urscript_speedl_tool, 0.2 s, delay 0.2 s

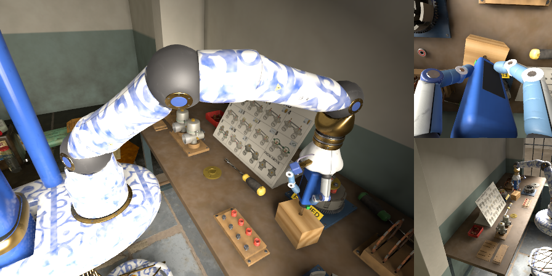R 269 412 414, 0 100 -1, -2 1 100, 38, tips 0 -24 143, 26 13 145, -25 11 145. Base. Camera 1410, 1 52 85, 100 -2 0

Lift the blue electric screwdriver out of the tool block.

speedl(in_tool([0.022, 0.027, -0.171, 0.00, 0.00, 0.00]), a=5)
rq_move(214)
set_thumb([0.000, 0.000, 0.000])
set_index([0.000, 0.000, 0.000])
set_middle([0.000, 0.000, 0.000])
set_base([0.000, 0.000, 0.00])
